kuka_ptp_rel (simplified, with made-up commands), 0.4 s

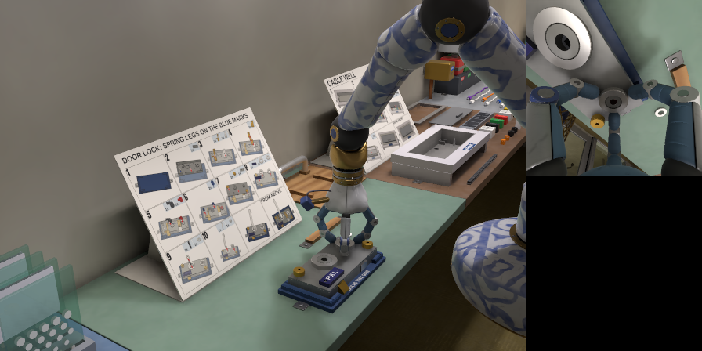R joints -42 42 -47 122 51 38 33, 448 22 855, 1 -1 -100, 29 -96 1, 44, tips 0 -31 132, 26 15 133, -26 15 132. Torso joints 549. Base. Camera 136 1042 1426, 41 -84 -36, -90 -43 -2

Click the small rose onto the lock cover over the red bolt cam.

PTP_REL {A1 -1.09, A2 -1.13, A3 -1.43, A4 0.02, A5 -1.54, A6 1.06, A7 1.20}
GRIP(45.3)
SET_middle({middle_x -1.0, middle_y 0.8, middle_z 0.1})
